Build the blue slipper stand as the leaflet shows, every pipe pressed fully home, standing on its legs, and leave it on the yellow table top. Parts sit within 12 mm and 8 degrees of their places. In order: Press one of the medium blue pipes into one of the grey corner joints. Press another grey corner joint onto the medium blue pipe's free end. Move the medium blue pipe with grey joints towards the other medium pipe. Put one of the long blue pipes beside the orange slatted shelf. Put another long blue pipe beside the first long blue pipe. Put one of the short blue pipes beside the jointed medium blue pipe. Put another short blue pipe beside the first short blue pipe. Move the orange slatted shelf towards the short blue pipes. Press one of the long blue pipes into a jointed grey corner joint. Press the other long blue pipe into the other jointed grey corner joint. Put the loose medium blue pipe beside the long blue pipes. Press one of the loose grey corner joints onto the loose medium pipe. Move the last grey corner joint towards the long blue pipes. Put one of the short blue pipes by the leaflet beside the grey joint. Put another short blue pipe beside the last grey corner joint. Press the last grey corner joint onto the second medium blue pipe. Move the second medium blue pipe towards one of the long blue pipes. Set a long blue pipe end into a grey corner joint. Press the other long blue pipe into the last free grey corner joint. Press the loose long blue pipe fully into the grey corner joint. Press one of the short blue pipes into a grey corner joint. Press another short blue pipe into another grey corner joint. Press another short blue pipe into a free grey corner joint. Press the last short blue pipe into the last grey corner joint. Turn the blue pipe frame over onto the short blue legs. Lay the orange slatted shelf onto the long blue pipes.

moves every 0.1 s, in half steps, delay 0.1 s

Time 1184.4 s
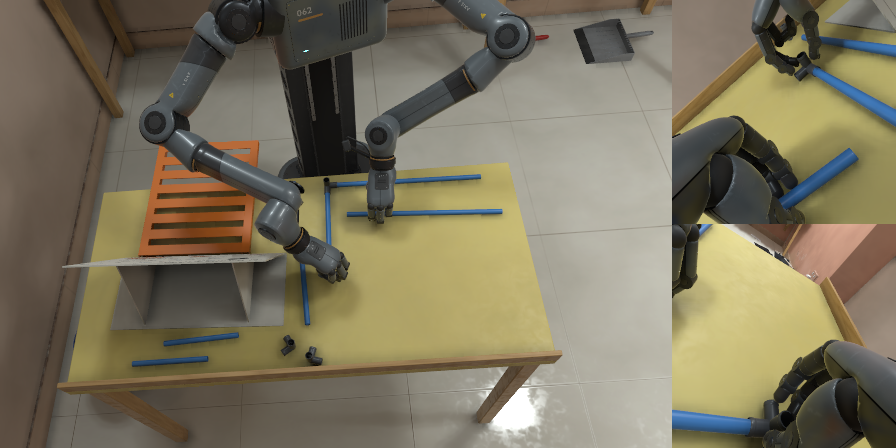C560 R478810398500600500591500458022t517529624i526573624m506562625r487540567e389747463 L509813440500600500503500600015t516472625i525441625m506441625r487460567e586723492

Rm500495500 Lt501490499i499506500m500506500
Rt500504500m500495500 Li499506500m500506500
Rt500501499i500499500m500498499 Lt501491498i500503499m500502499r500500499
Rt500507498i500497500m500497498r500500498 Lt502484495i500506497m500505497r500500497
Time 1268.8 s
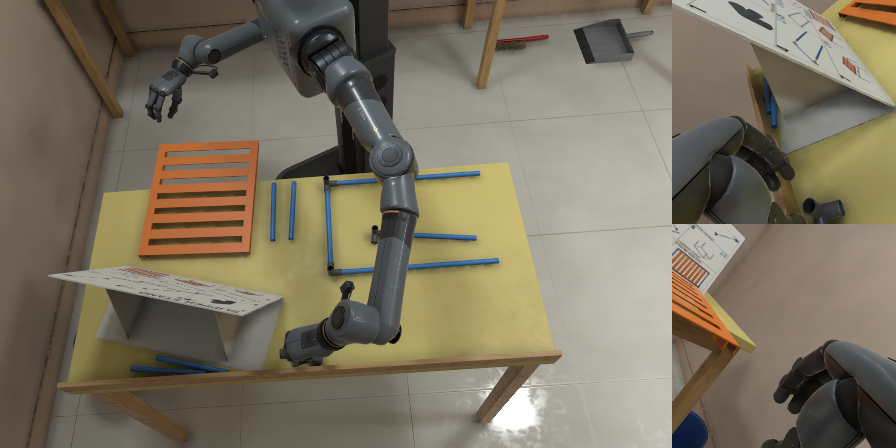C560 R355817533466582454451443434035t516521623i526572624m506572624r487540567e454798624 L467798344499600500600501508032t517477623i526429625m506429625r487460567e518741424

hold
L499508501
L497520503
L497530506
L497534506
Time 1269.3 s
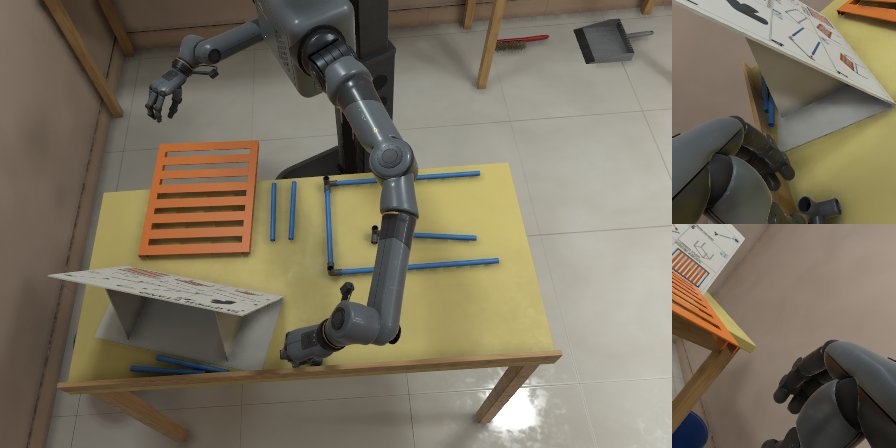C560 R355817533466582454451443434035t516521623i526572624m506572624r487540567e454798624 L467801345500600500600500508032t517477623i526429625m506429625r487460567e518742424

L499532501
L500526500
L499520501
L500514500
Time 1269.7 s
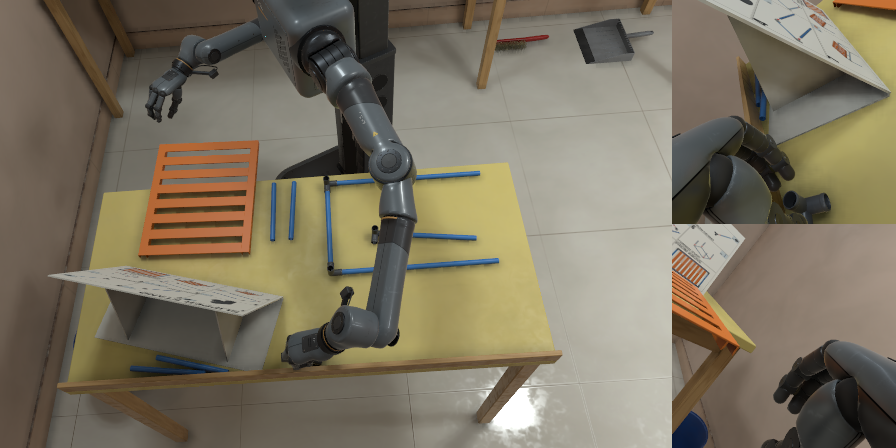C560 R355817533466582454451443434035t516521623i526572624m506572624r487540567e454798624 L467807345500600501600500508032t517477623i526429625m506429625r487460567e517746424

L500506500
L500502500
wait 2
Lt500498500i500503500m500503500
L500502500t500497500i500502500m500502500r500500499
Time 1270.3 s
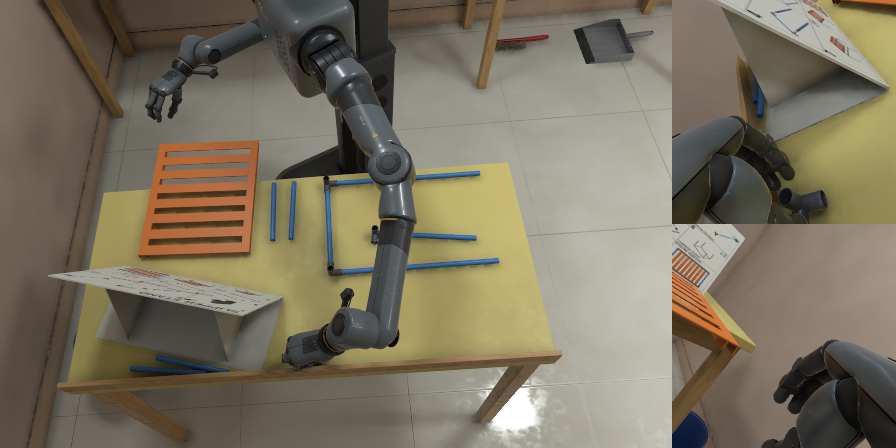C560 R355817533466582454451443434035t516521623i526572624m506572624r487540567e454798624 L467808345500600500600500508031t517477623i526430625m506430625r487460567e517746424

L500504500t501491498i500505499m500505498r500500497
Lt500499500i500501500m500501500r500500499
Lt500495499i500504499m500504499r500500499
Lt500502501i500501500m500500501r500500502
Lt500498501i500504500m500504500
Lm500504501r500500501
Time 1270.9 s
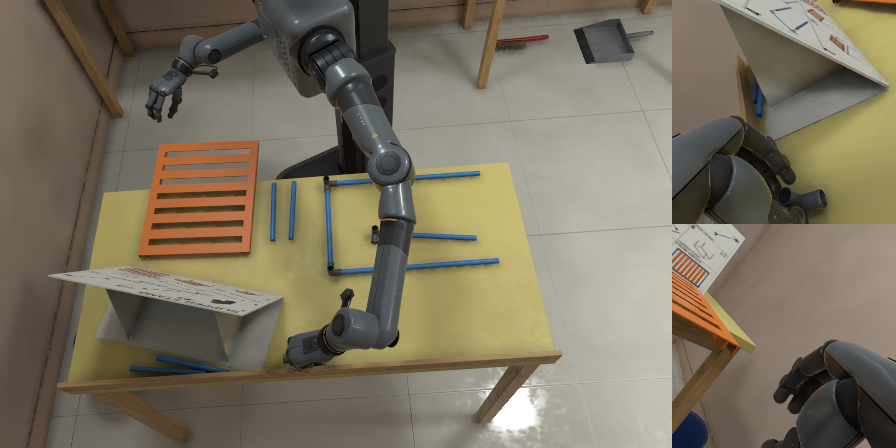C560 R355817533466582454451443434035t516521623i526572624m506572624r487540567e454798624 L467809345500600500600500508021t517472623i525434624m506434624r487460566e517747424

Lt500497500i500503500m500505500
Lt500495500i500504500m500505500
Li500504500m500505500
L499500501t500496500i500504500m500505500
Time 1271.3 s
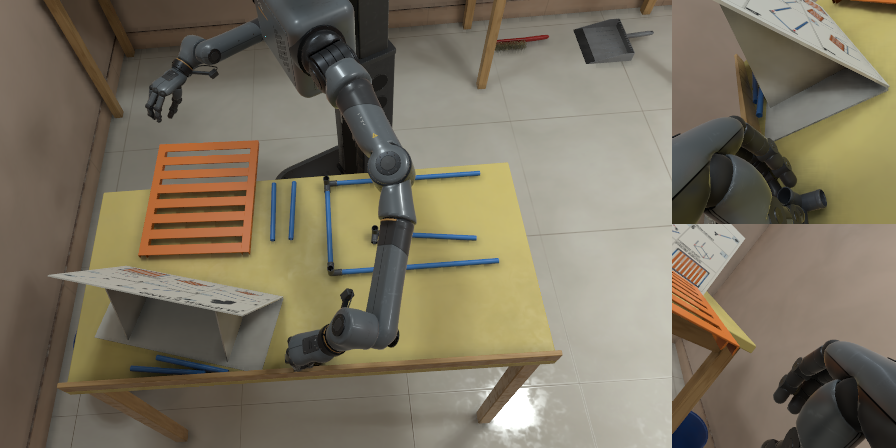C560 R355817533466582454451443434035t516521623i526572624m506572624r487540567e454798624 L467809345500600500600500508013t517469624i525439624m506440625r487460567e517747424

Lt500499500i500499500m500501500
Lt501492498i500502499m500503498r500500499
Lt501485495i500506498m500506497r500500497
Lm500506497
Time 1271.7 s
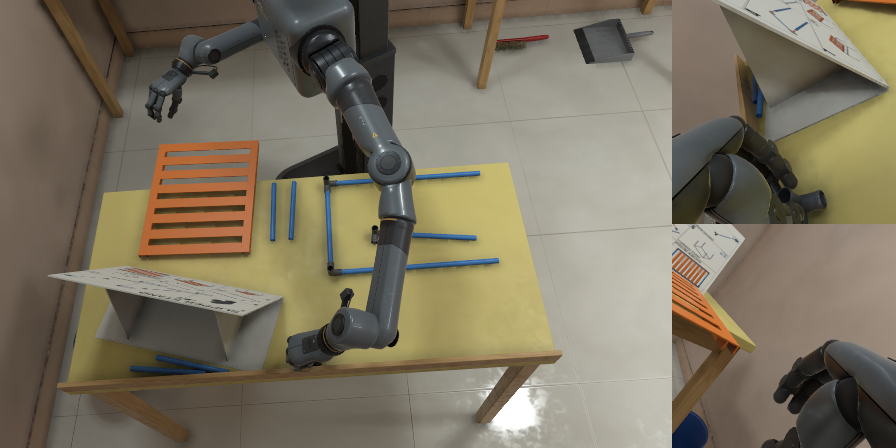C560 R355817533466582454451443434035t516521623i526572624m506572624r487540567e454798624 L466809345500600500600500508010t517467624i525439624m506441625r487460566e517747424

Li499507498m500507497r500500497
Lr500500497
Lr500500497
Lt501487496m500508497r500500497
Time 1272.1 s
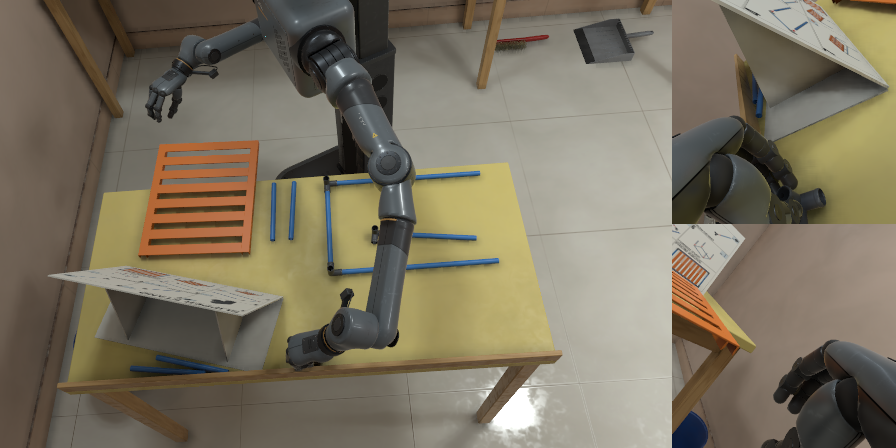C560 R355817533466582454451443434035t516521623i526572624m506572624r487540567e454798624 L466809345500600500600500508008t517466623i525440624m506441625r487460562e517747424

Li499507498r500500497
L500496503m500508496
L502494507t501486495i499508497r500499498
L502488513t501485495m500508496r500499498
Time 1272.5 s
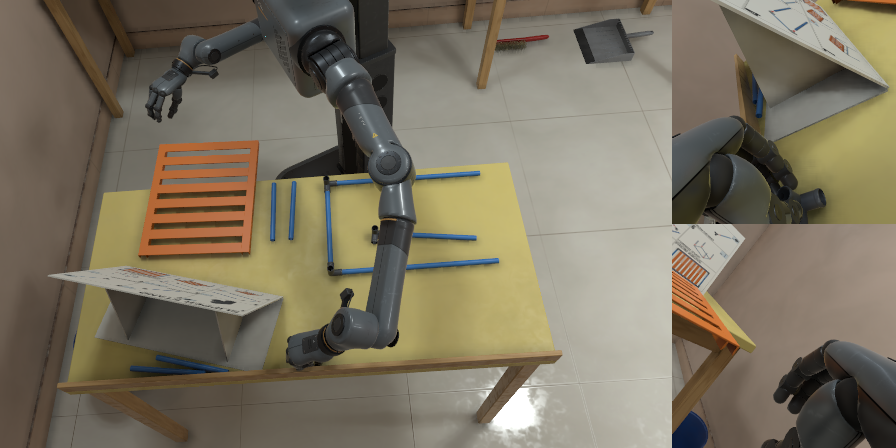C560 R355817533466582454451443434035t516521623i526572624m506572624r487540567e454798624 L466808346500600500600500508008t517466623i525440624m506442625r487460559e518746425

L502486518500504500500
L507484522500512500500t501484495r500499499
L511486526500518500500m500508496
L517490529500526500500
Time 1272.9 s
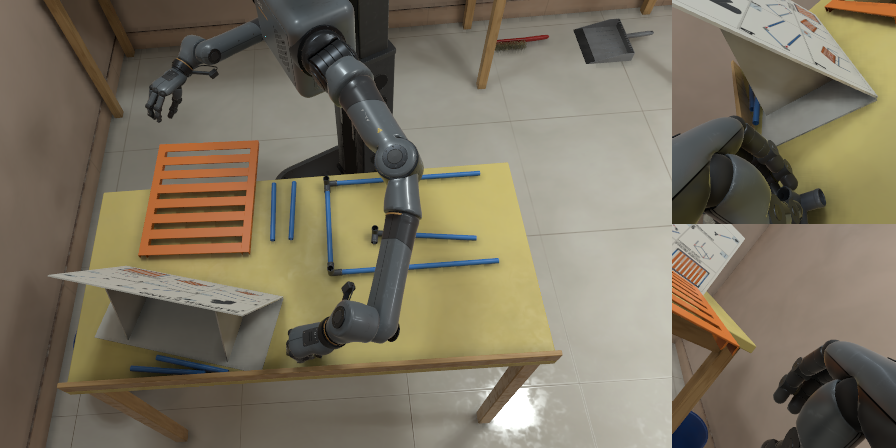C560 R355817533466582454451443434035t516521623i526572624m506572624r487540567e454798624 L468805350500600500600500502008t517466623i525441624m506442624r487458557e522742426

L522494530500534500500t502483494m500509496r500499499
L524496530500536500500t502482494i499508498
L524496530500536500500
L524496530503538500500i499509497
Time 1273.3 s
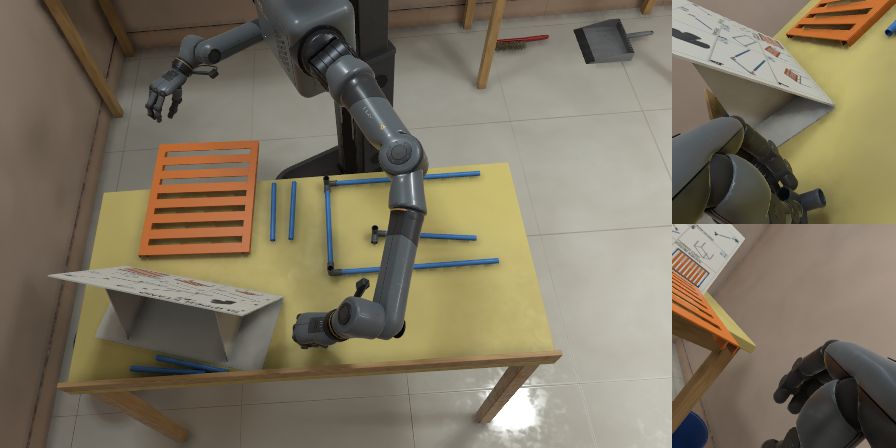C560 R355817533466582454451443434035t516521623i526572624m506572624r487540567e454798624 L472804356499600499597500477008t517465623i525441624m506442624r486457556e524741427

L526496531503538500500
L524498530501536499500
L524498530500536500500
L526498528500538500500
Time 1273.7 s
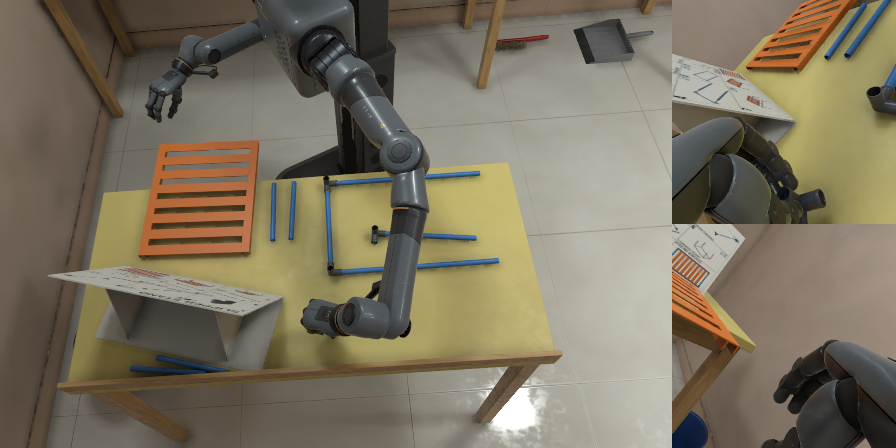C560 R355817533466582454451443434035t516521623i526572624m506572624r487540567e454798624 L478804363500600500588500452007t517465623i525441624m506442624r486457556e524740427

L527500527501538499500
L526500525501536499500
L524502524500536500500
L525502523500536500500
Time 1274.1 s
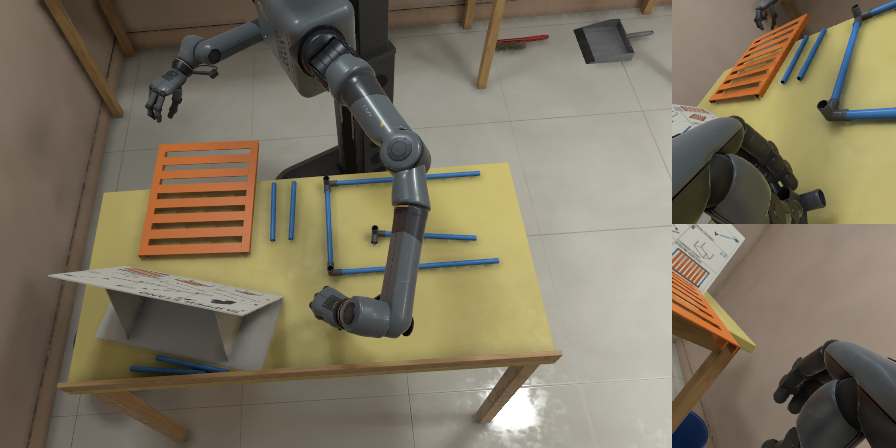C560 R355817533466582454451443434035t516521623i526572624m506572624r487540567e454798624 L483804368499600500571500429007t517465623i525441624m506442624r486457556e524738427

L525502523501536499500
L525502523501538499500
L525502523500538500500
L527504524500536500500
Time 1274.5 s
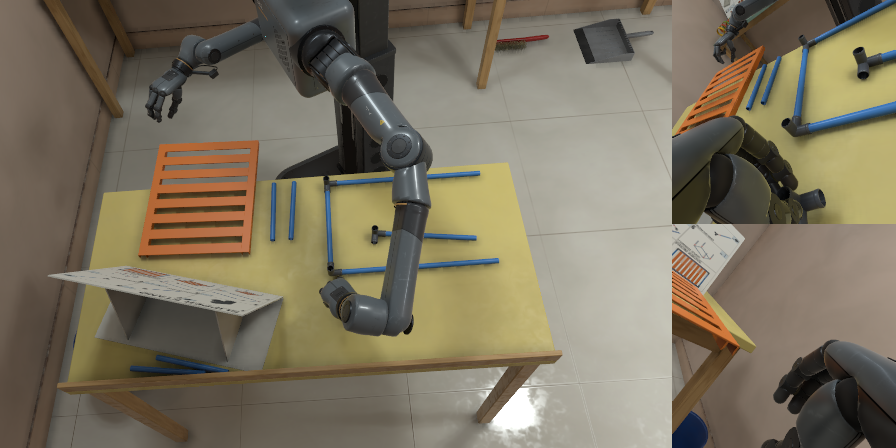C560 R355817533466582454451443434035t516521623i526572624m506572624r487540567e454798624 L489804373499600500548500412007t517465623i525441624m506442624r486457556e525735428

L525502523501536499500
L524502521501536499500
L521504521500532500500
L518508519500526500500
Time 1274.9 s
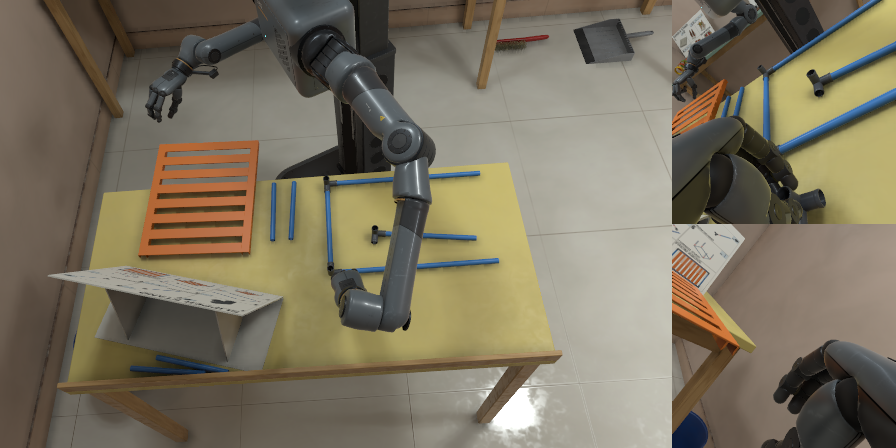C560 R355817533466582454451443434035t516521623i526572624m506572624r487540567e454798624 L494805378500600500523500403007t517465623i525441624m506442624r486457556e526731429

L515510513500520500500
L509512508501512499500
L503514503
L500512500
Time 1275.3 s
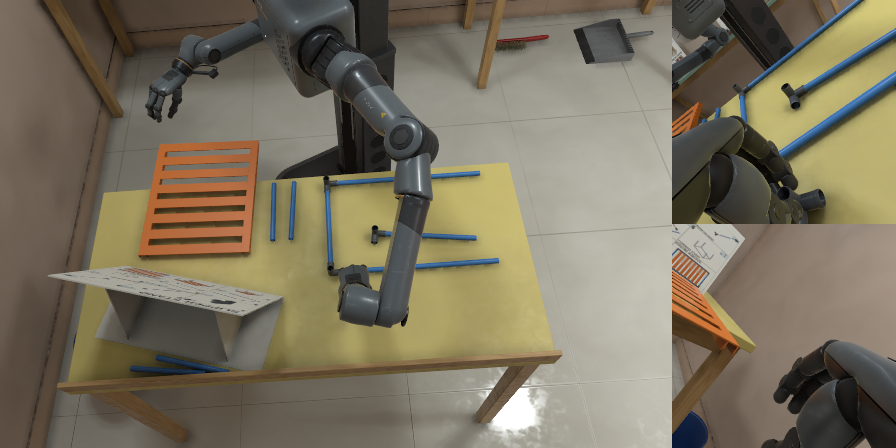C560 R355817533466582454451443434035t516521623i526572624m506572624r487540567e454798624 L497808380500600500510500401007t517465623i525441624m506442624r486457556e526731429

L500508500500500500500
hold
hold
hold
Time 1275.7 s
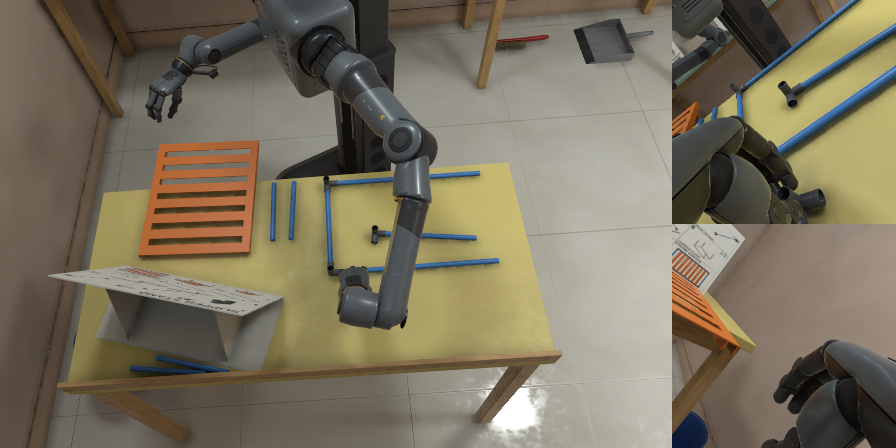C560 R355817533466582454451443434035t516521623i526572624m506572624r487540567e454798624 L497809380500600500510500401007t517465623i525441624m506442624r486457556e526732429

L500502500t501487496i500506498m500507497
Lt500496499i500502499m500502499
Lt500501500i500499500m500499500
Lt500501500i500499500m500499500
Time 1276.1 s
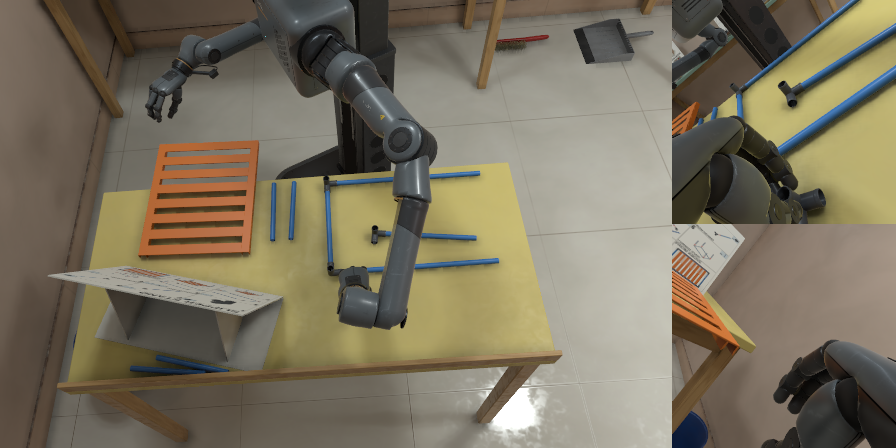C560 R355817533466582454451443434035t516521623i526572624m506572624r487540567e454798624 L497809380500600500510500401009t517466624i525440624m506441625r486457556e526732429

Lt500501500i500498500m500498500
Lt500502500i500498500m500498500
Lt500505500i501494500m500493500r500501502
Lt500512500i501489500m500487500r500501505
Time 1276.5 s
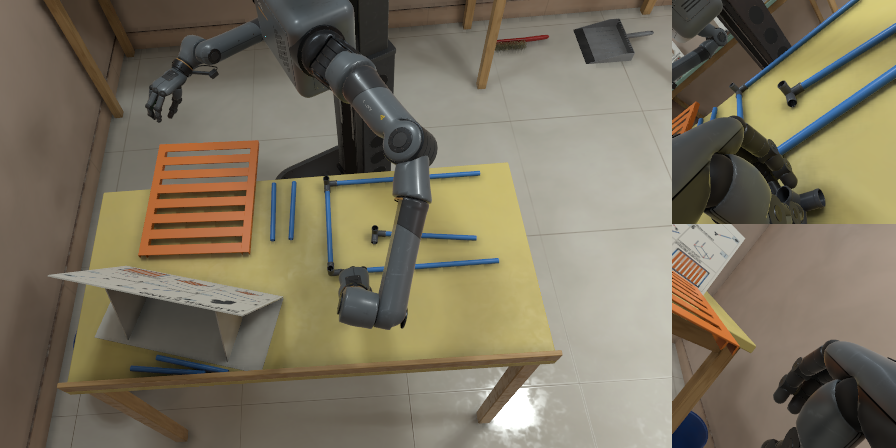C560 R355817533466582454451443434035t516521623i526572624m506572624r487540567e454798624 L497809380500600500510500401014t517469624i525438624m506439625r486457556e526732429

Lt500509500i501491500m500490500r500503506
Lr500502506
Lr500501505
Lr500500504
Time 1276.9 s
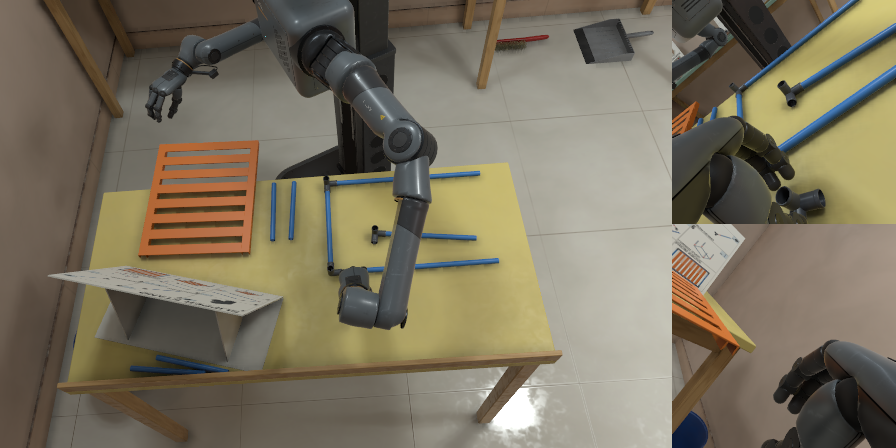C560 R355817533466582454451443434035t516521623i526572624m506572624r487540567e454798624 L497809380500600500510500401034t517478624i526428624m506428625r487460563e526732429

hold
L500494500
L500484500r500500501e504494504
L500470500e507488507
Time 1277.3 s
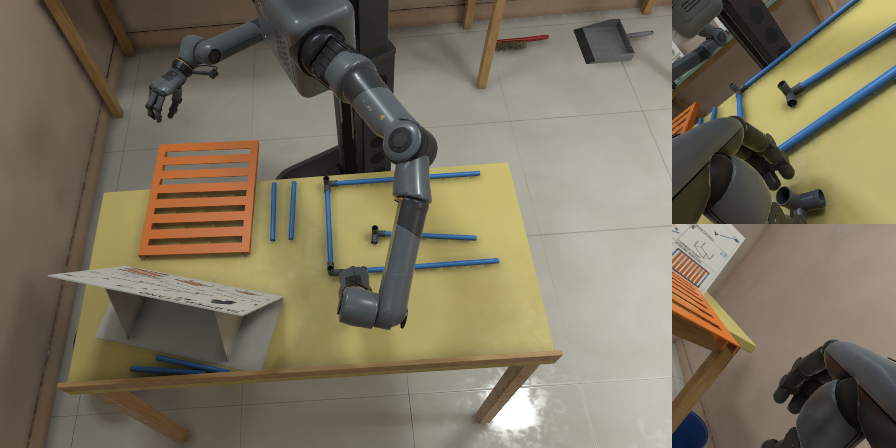C560 R355817533466582454451443434035t516521623i526572624m506572624r487540567e454798624 L497808380500600500510500401034t517479624i526428624m506428625r487460566e526731429

L501460501
L503456500500494503500
L503460500503486505500
L505470497505478507500
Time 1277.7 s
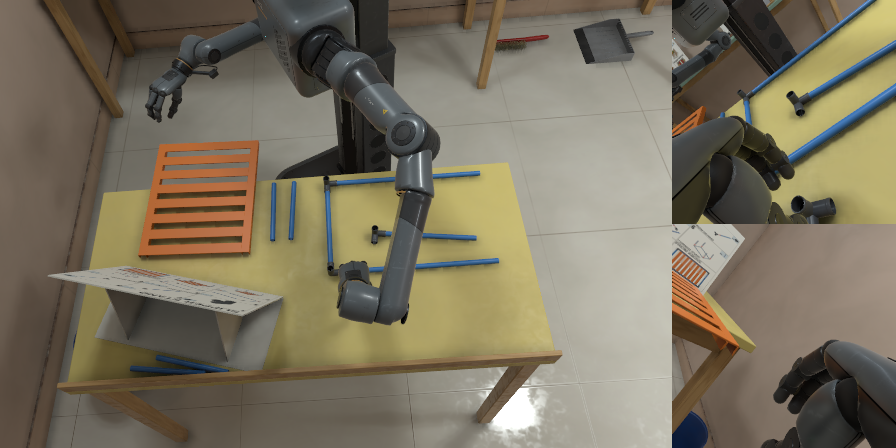C560 R355817533466582454451443434035t516521623i526572624m506572624r487540567e454798624 L497800380499600500513500401034t517479624i526428624m506428625r487460567e529729430

L508478497506472508500
L508484497506468511500
L508486497508466512500
L508488497508466512500
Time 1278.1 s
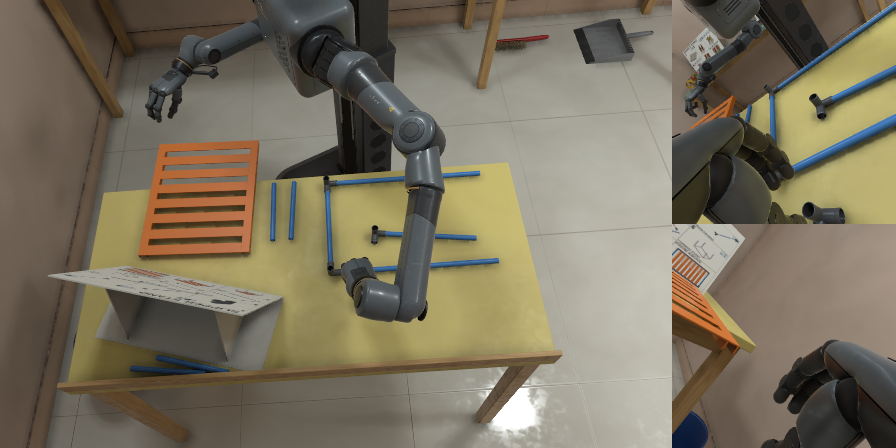C560 R355817533466582454451443434035t516521623i526572624m506572624r487540567e454798624 L498795379491600504534507406034t517479624i526428624m506428625r487460567e532731433

L508488497506466511500
L510488498506466511500
L508488500506466511500
L507488498505466512500
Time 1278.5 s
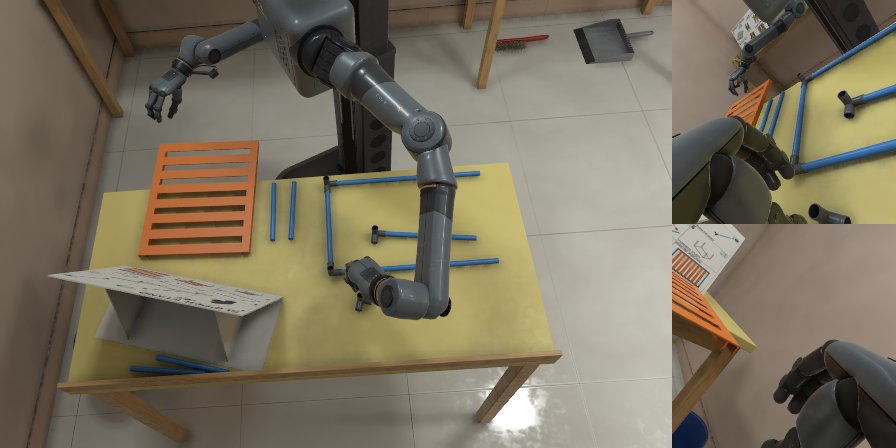C560 R355817533466582454451443434035t516521623i526572624m506572624r487540567e454798624 L500792379482598505556515418034t517479624i526428624m506428625r487460567e537735437

L507488498505466512500
L508488497506466511500
L510488498506466511500
L508488500506466511500e527526530
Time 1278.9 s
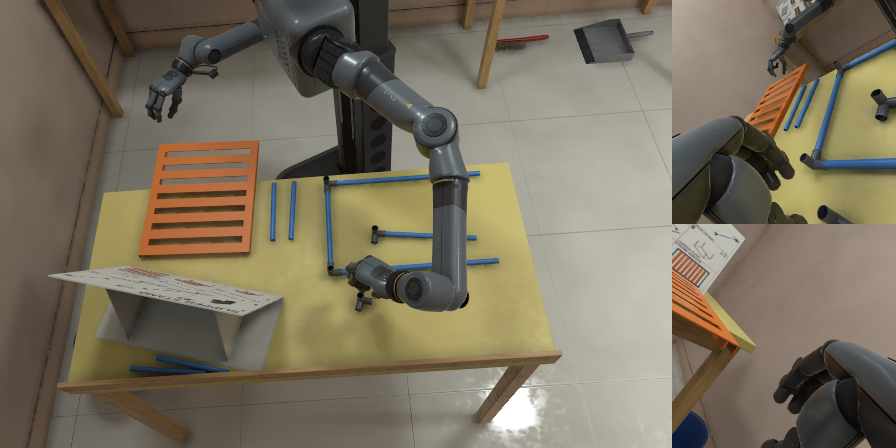C560 R355817533466582454451443434035t516521623i526572624m506572624r487540567e454798624 L501790378472596504573524436034t517479624i526428624m506428625r487460567e543738442

L508488500508466512500e526532534
L508488497506466514500e523538534
L508488497505466512500e522542536
L507488498506466511500e518546537
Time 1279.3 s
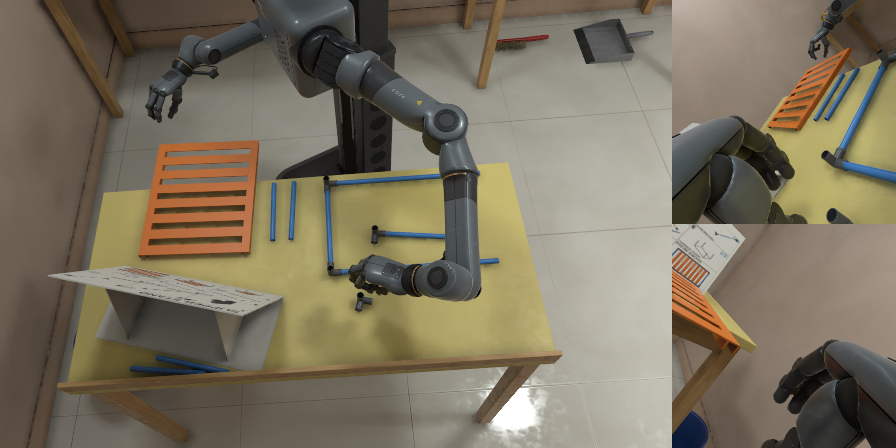C560 R355817533466582454451443434035t516521623i526572624m506572624r487540567e454798624 L503787377463593500584533458034t517479624i526428624m506428625r487460567e548746450

L508488500506466511500e516542539
L508488500506466511500e516534539
L507488498505466512500e515534540
L507488498506466514500e511538542
